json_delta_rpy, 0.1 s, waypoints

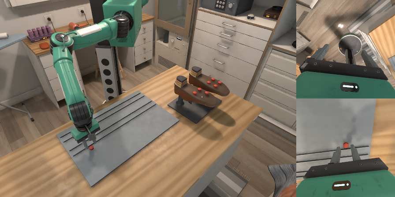R 41 -884 47, 0 0 -100, -63 -78 0, 34. L 416 184 371, 0 0 -100, 0 -100 0, 110. Base. Camera 376 -1391 797, -9 75 -65, 99 12 0

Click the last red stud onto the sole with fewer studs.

{"right": {"position": {"x": 0.8, "y": -1.6, "z": -13.7}, "rotation": {"roll": 0.2, "pitch": 0.4, "yaw": -0.6}}, "left": {"position": {"x": 0.2, "y": -0.8, "z": 0.1}, "rotation": {"roll": 0.1, "pitch": 0.1, "yaw": 0.0}}, "base": {"forward": -0.2, "left": 0.6, "turn_left": 0.0}}
